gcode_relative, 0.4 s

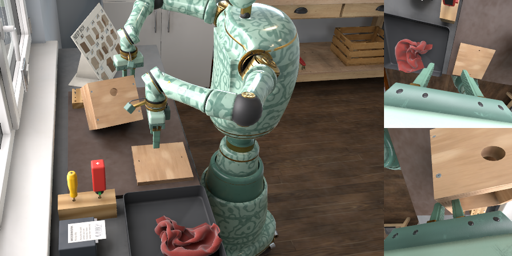R 472 -125 225, 2 -8 -100, 97 26 0, 17. L 416 339 287, 1 0 -100, 0 -100 0, 66. Base. Camera 558 1526 1215, -17 -78 -59, -98 17 6

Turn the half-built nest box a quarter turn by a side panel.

T1 G91 G1 X3.6 Y50.9 Z-11.9 A1.4 B0.7 C-10.4 S0.5
